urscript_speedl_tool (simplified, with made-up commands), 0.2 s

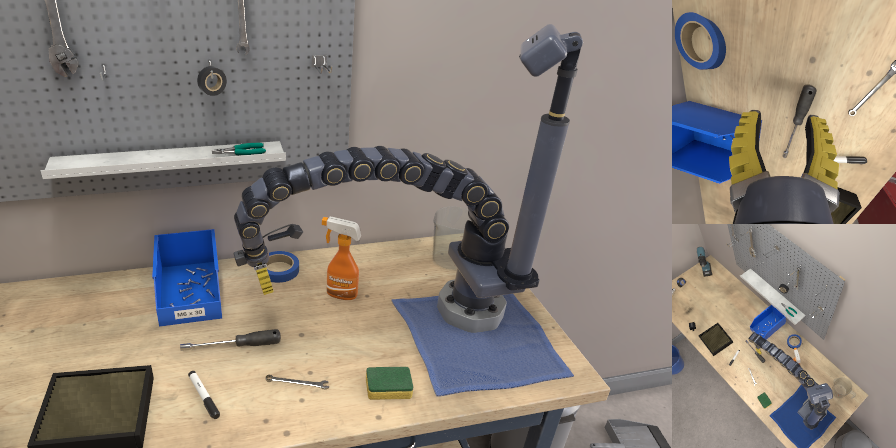R -138 797 1034, 13 96 25, 31 20 -93, 49. Camera 972, 2 53 85, 100 -3 0

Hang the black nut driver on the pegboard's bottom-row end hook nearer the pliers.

speedl(in_tool([-0.065, 0.105, 0.166, -0.81, 0.00, 0.39]), a=5)
rq_move(117)
